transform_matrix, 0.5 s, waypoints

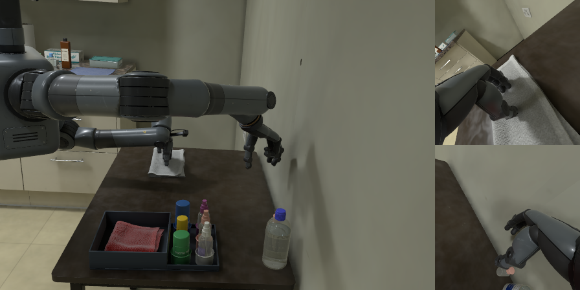R 641 -325 965, 1 1 -100, 100 -1 1, 65, tips 17 6 123, 27 88 125, 6 88 125, -13 41 66. L 594 215 771, 1 1 -100, -45 -89 -2, 44, tips 17 -16 124, 26 -77 125, 6 -77 125, -13 -41 67. Base. Camera -63 -1188 1420, 50 79 -35, 85 -52 6
right matrix: 0.006 1.000 0.007 0.641 1.000 -0.006 0.009 -0.325 0.009 0.007 -1.000 0.965; gripper: 0.065; thumb: 0.017 0.006 0.123; index: 0.027 0.088 0.125; middle: 0.006 0.088 0.125; ring: -0.013 0.041 0.066
left matrix: 0.891 -0.454 0.013 0.594 -0.454 -0.891 0.013 0.215 0.006 -0.017 -1.000 0.771; gripper: 0.044; thumb: 0.017 -0.016 0.124; index: 0.026 -0.077 0.125; middle: 0.006 -0.077 0.125; ring: -0.013 -0.041 0.067
base: 0.000 0.000 0.000

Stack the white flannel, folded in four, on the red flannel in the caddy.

right matrix: 0.006 1.000 0.006 0.641 1.000 -0.006 0.009 -0.325 0.009 0.006 -1.000 0.965; gripper: 0.066; middle: 0.006 0.088 0.124
left matrix: 0.890 -0.456 0.013 0.594 -0.456 -0.890 0.013 0.215 0.006 -0.017 -1.000 0.768; gripper: 0.029; thumb: 0.017 -0.023 0.124; index: 0.026 -0.069 0.125; middle: 0.006 -0.068 0.125; ring: -0.013 -0.041 0.066
